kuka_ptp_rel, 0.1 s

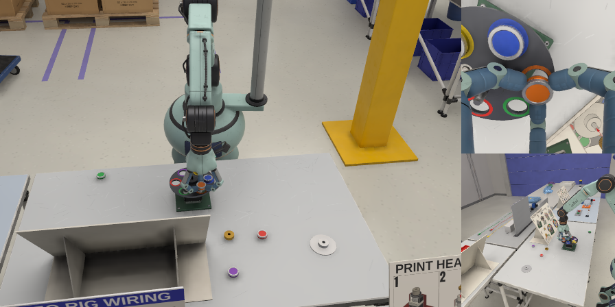R joints -2 19 107 -1 46 -5, 450 10 85, 0 -1 -100, 99 12 0, 25, tips 0 -21 131, 17 10 132, -18 10 131. Torso joints 268. Base. Camera 1454 64 990, -79 2 -61, 1 100 2

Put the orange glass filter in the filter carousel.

PTP_REL {A1 0.02, A2 0.27, A3 0.36, A4 0.00, A5 -0.63, A6 -0.01}
GRIP(10.4)
